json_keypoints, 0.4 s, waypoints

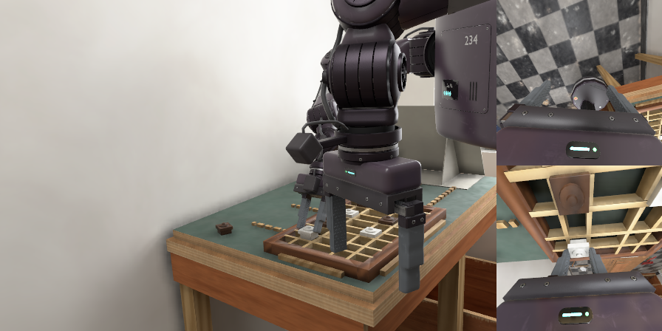R 422 -142 82, 38 33 -87, -65 76 0, 37. L 477 373 236, 0 0 -100, 31 -95 0, 110. Base. Camera 655 824 462, -10 -97 -22, -99 12 -8
{"right": {"points": [376.5, -181.5, 185.5, 440.4, -163.6, 81.6, 403.4, -120.7, 81.7]}, "left": {"points": [477.2, 373.3, 356.2, 497.0, 311.3, 236.3, 456.4, 434.8, 236.2]}, "base": [0.0, 0.0, 0.000]}

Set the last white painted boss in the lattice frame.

{"right": {"points": [375.4, -181.7, 171.8, 435.9, -160.0, 67.9, 405.4, -124.6, 68.0]}, "left": {"points": [477.1, 373.0, 356.4, 496.9, 311.1, 236.4, 456.3, 434.6, 236.4]}, "base": [-0.1, 0.1, 0.000]}
